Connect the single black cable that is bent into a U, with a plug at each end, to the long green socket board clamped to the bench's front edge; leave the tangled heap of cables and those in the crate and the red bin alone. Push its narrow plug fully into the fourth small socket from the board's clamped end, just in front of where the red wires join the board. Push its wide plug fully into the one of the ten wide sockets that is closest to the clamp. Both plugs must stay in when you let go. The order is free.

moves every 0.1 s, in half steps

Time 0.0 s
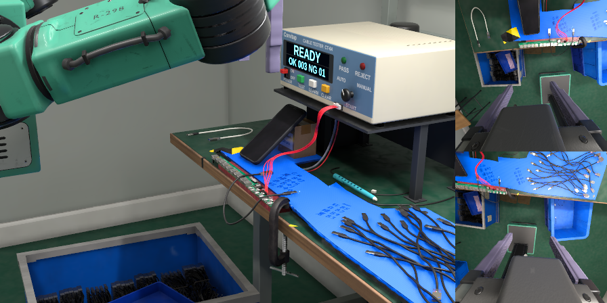C520 R508555488500600500541500409080e494527424 L472567577500600500542500409080e404538578

R499498498 L499498498
R500502500 L501500497
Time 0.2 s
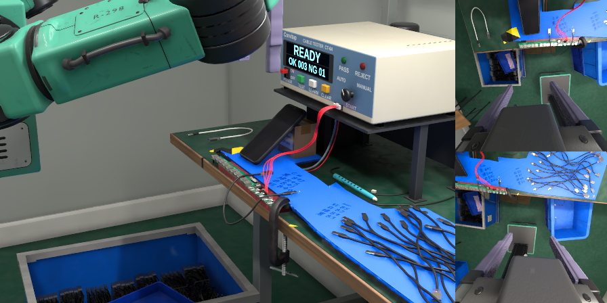C520 R508555488500600500541500409080e494526424 L472567577500600500542500409080e404538578

R500506504 L504504495
R502516512501500497500e498494504 L510512494e503494498
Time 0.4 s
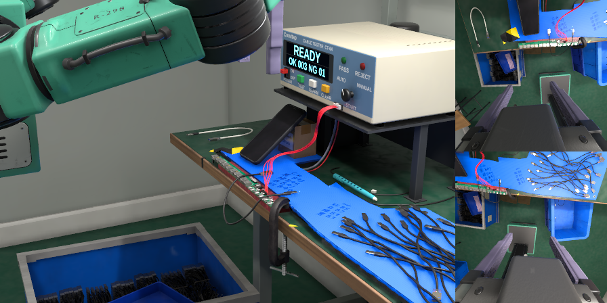C520 R508557489500600500541500409080e494527424 L473568577500600500542500409080e404538578

R506524522502500496500 L519518496502500499500
R506530531504500495500e498490513 L523524496501500497500
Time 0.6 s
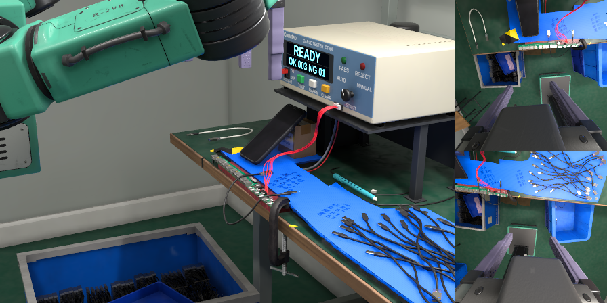C520 R508559491501600500541500409080e494526425 L474570577500600500542500409080e405537578

R506538540503500494493 L528532493501500497493
R506546547504500491500 L535538492
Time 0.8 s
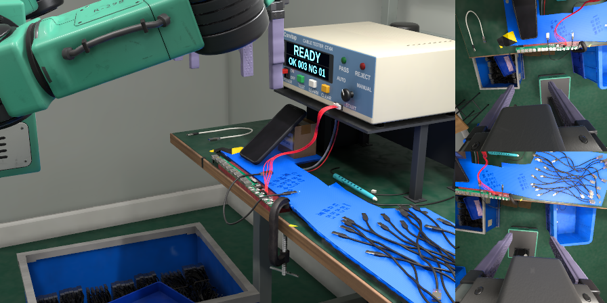C520 R509563495503600501541499409080e494525427 L478573576501600500542500409073e407538577

R509554552505500493486 L539542492501500497493
R513558555505500493500 L542546490502500496500
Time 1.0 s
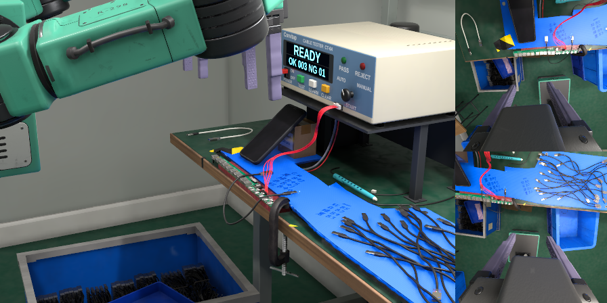C520 R511571502507600503541500409066e494527431 L483579576501600500542500409066e410540577

R512560558506500490492 L545550486502500496492
R510562559507500487500 L545550486502500495500
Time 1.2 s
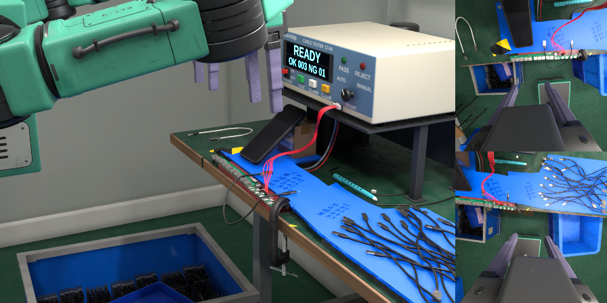C520 R512578509511599504541499409058e494529435 L488585574502600501542500409058e413541576

R510564559507500489491 L542550490502500495491
R512562558507500489500 L540550494502500496500
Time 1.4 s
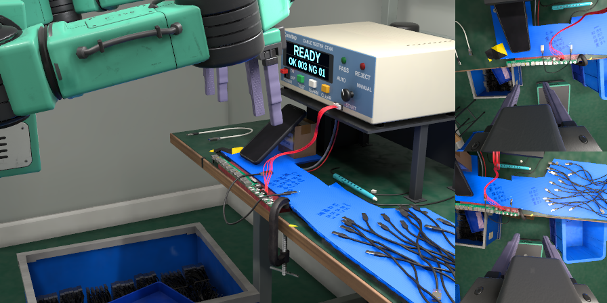C520 R514585516514599506541500409049e494532440 L493591573504600501542500409049e416544575

R516560557507500487491 L543554494502500496491
R517560555507500487500 L542552493503500494500
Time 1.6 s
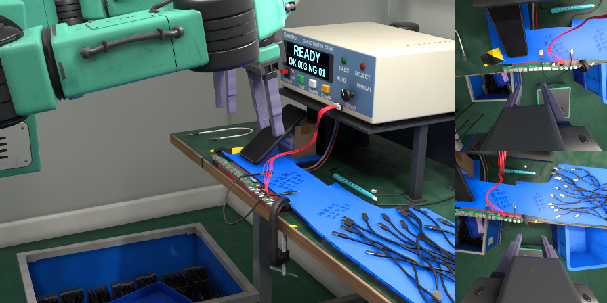C520 R515590520518598507541499409040e493535445 L497595573504600502542500409040e420546573

R512560550507500487491 L537548488503500494491e524512486
R510558547508500486500 L533544489
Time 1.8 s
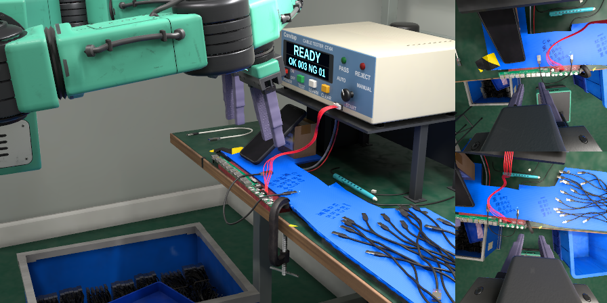C520 R517598528523597509541499409031e492537449 L502602572506600503542500409031e423547572

R510554542508500486492 L531544489502500495492
R513552539507500487500 L527544491
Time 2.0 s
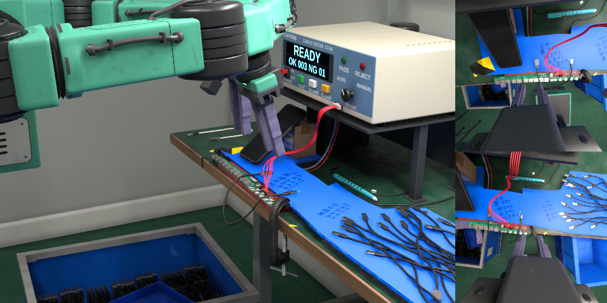C520 R518604532528595512541499409023e491540453 L505607571508600503542500409023e425549570

R513550536507500489495 L524542493502500496495
R511546533507500489500 L521538493502500496500
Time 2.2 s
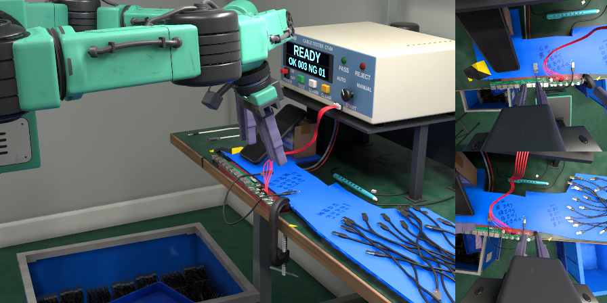C520 R520610536531594513541499409018e489543457 L508612571508600504542500409018e428551568

R510540526507500489500 L517532493502500495500
R512534521506500490500 L513526495502500495500
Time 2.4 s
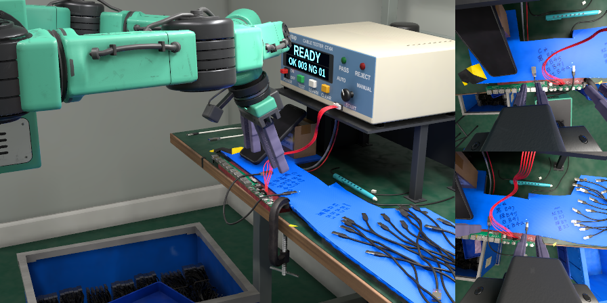C520 R521614539535593515541500409018e487545459 L510616570510599504542500409018e429552567

R512530516506500490500 L511524496502500496500
R508526514504498491500 L512522498502500496500
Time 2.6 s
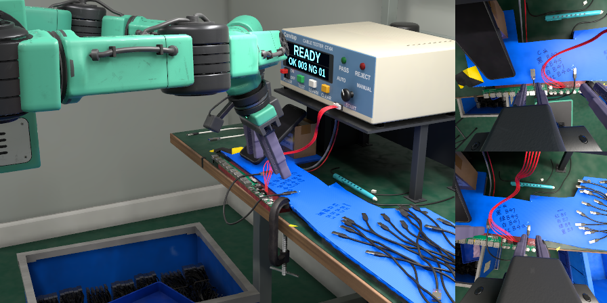C520 R522617541537591517541500409018e486547461 L511618570511599505542500409018e430554566

R509520511504498491500 L512520498
R507516508503500494500 L508516498501500497500
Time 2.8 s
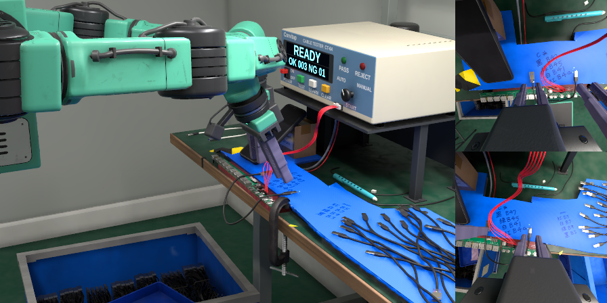C520 R524620543540590518542499409018e485549463 L513621570512599505541500409018e431555565

R506514503503502494500 L505512497
R502508503 L502508496
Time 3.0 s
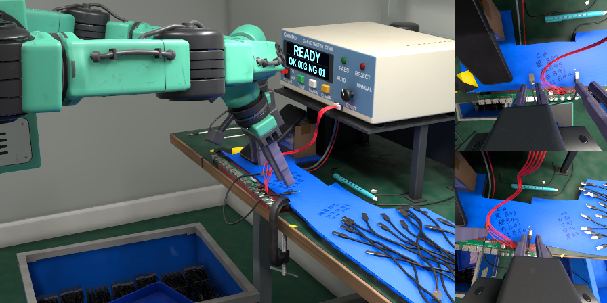C520 R524622543542589519541500409018e484550464 L513622570512599505542499409018e431556564

R501504502 L500506496502500499500
R501502497502500499500
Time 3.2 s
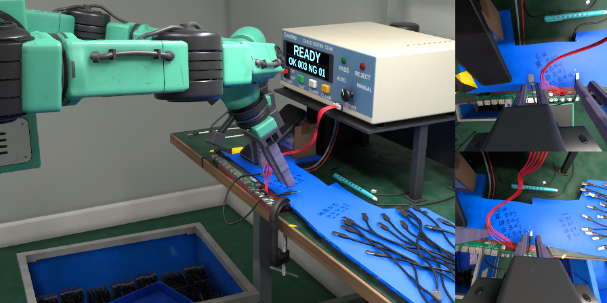C520 R525622544542589519541500409018e483550464 L514623570513599506542500409018e431556564

hold
hold
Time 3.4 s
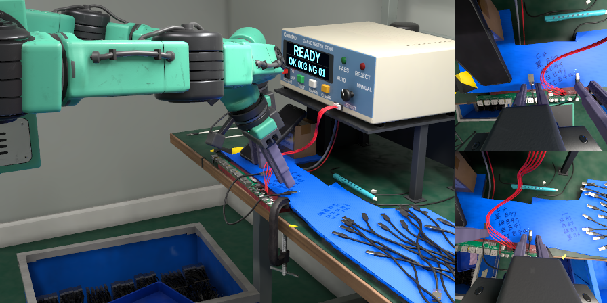C520 R525622544543588519541500409018e484550464 L514623570513599506542500409018e431556564

R499498498
hold
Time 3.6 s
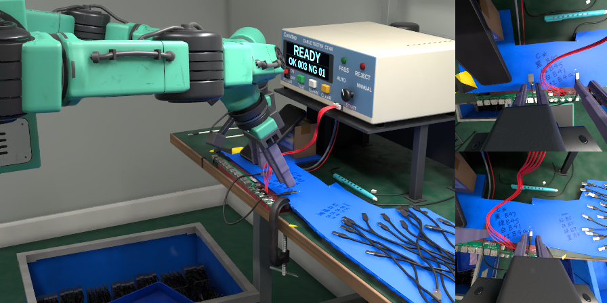C520 R525622544543588519541500409018e484550464 L514623570513599506542500409018e431556564

hold
L498496497
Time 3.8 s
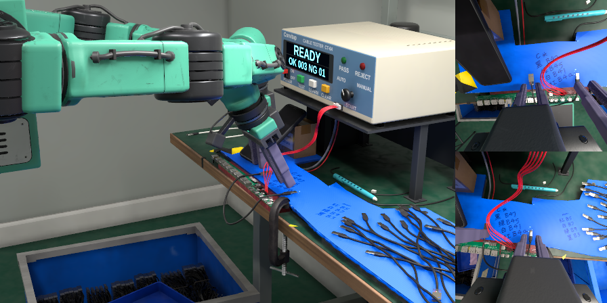C520 R525622544543588519541500409018e484550464 L514623570513599506542500409018e431556564

L497496495
hold
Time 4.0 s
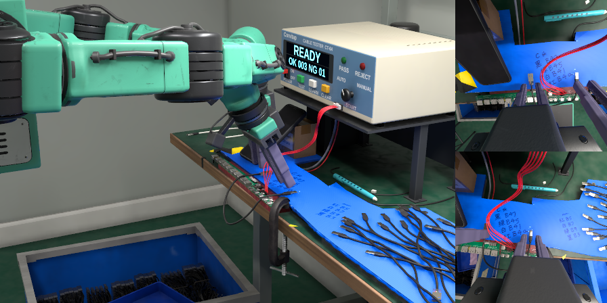C520 R525622544543588519541500409018e484550464 L513623569513599506542500409018e431556564

hold
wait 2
R498500497 L499500498
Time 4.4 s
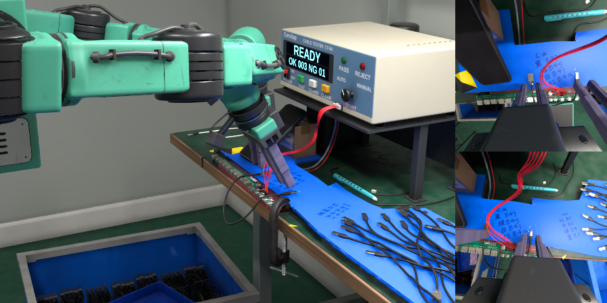C520 R525622544543588519541500409018e484550464 L513623569513599506542500409018e431556564

R499504498 L499502498
R502506499500498500500 L499506498
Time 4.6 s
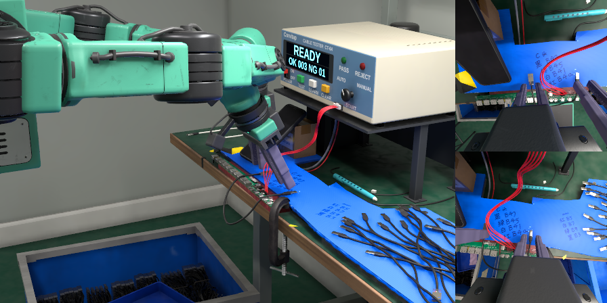C520 R525623544543588519541500409018e483551464 L513623569513599506542500409018e431556564

R502506499 L502508499
R502506499 L502508499
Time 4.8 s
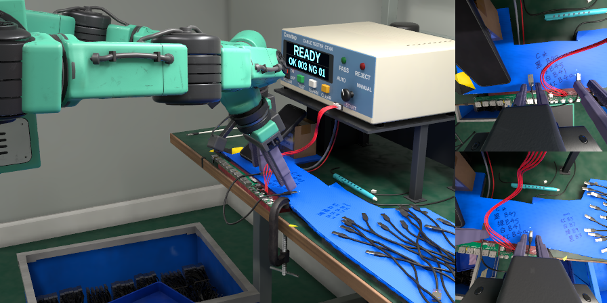C520 R525624544542588519542500409018e483551464 L514625569513599506542500409018e432557564

R502508499 L502508499
R500508500 L499508498
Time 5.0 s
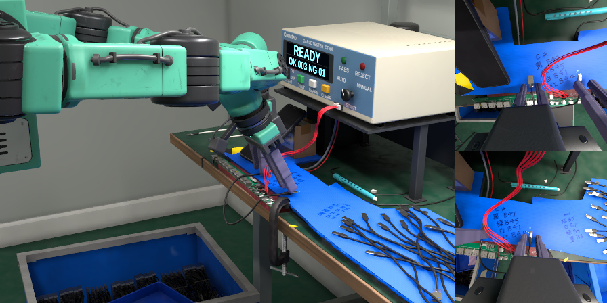C520 R526625544542588519542500409018e482552465 L514626570513599506542500409018e432557563

R500506500 L499506498
R501506497 L499504498
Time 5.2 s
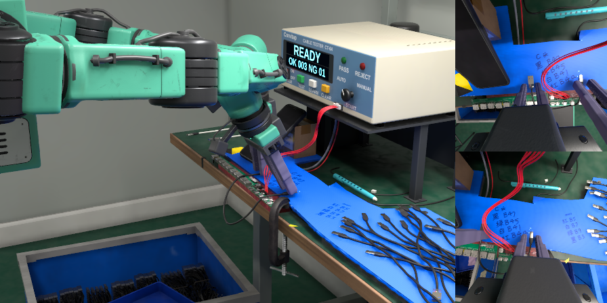C520 R526626545542588519542500409018e482553466 L514627570513599506542500409018e432558563

R499506498 L499504498
R499504498 L499504498
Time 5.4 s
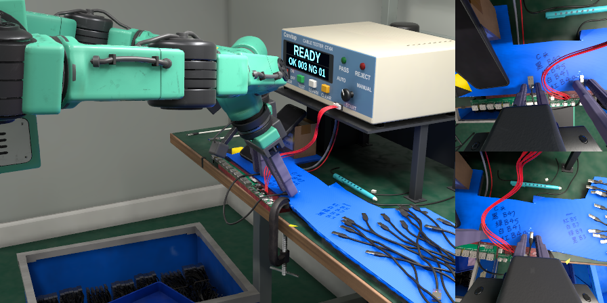C520 R526627545542588519542500409018e481553466 L514628570513599506542500409018e432558563

R501502497 L499502498
L498500497
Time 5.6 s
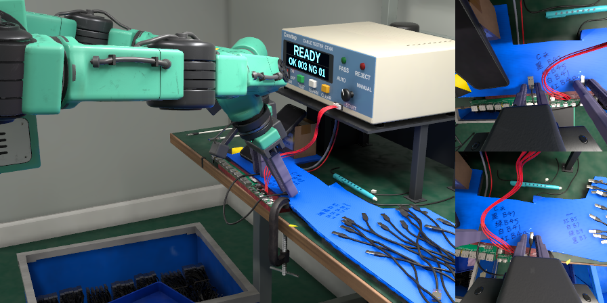C520 R526627545542588519542500409018e481553466 L514628570513599506542500409018e432558563

hold
hold
hold
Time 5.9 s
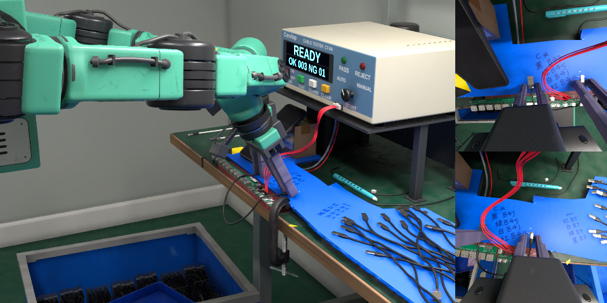C520 R526627545542588519542500409018e481553466 L514628570513599506542500409018e432558563

R500500496500498500482 L499498498500500500482
hold
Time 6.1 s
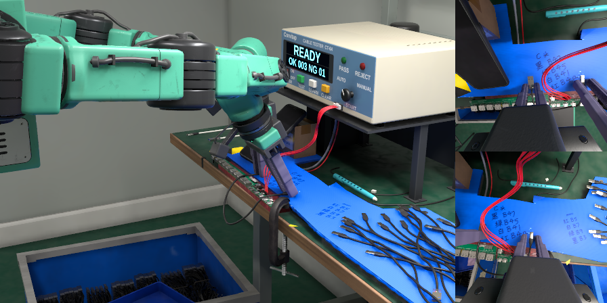C520 R526627545542588520542500409011e481553466 L514628570513599506542500409011e432558563

hold
hold
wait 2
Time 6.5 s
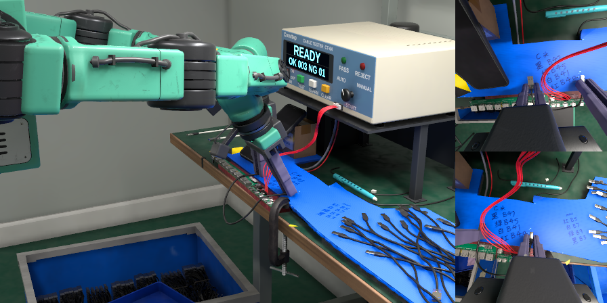C520 R526627545542588520542500409008e481553466 L514628570513599506542500409011e432558563

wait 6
R500498496 L497496499
R500496496 L497494499
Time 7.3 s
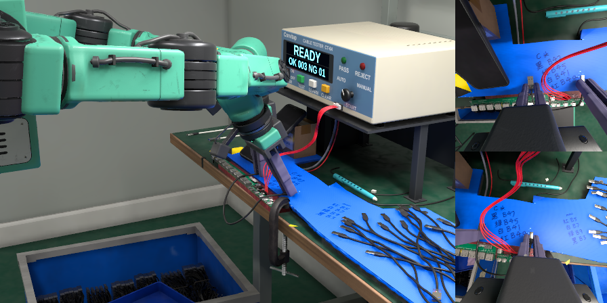C520 R526627544542588520542500409008e482553466 L514628570513599506542500409011e432558563

R498492497 L496492498
R496488498 L496488498
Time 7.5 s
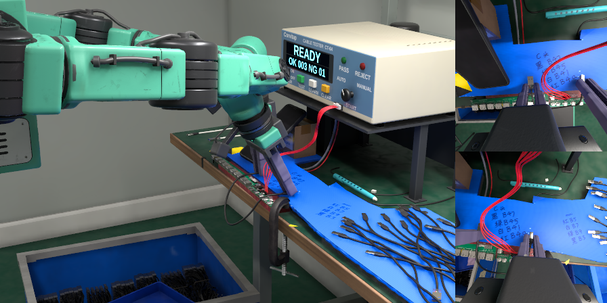C520 R526627545542589520542500409008e482553466 L514627570513599506542500409011e432558563

R495484496 L495486498
R495484496502502499500 L492486498
